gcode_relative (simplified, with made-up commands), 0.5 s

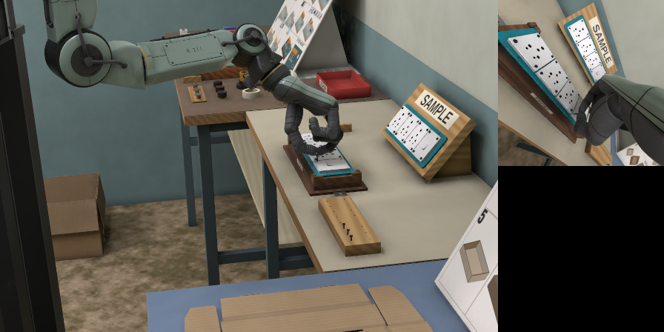R 496 141 54, 10 -42 -90, 97 23 0, 0, tips 22 47 129, 25 65 131, 8 53 85, -13 49 75. Base. Camera 528 -1388 619, -10 93 -36, 99 9 -4

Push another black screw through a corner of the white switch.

G91 G1 X0.2 Y-0.3 Z-5.8
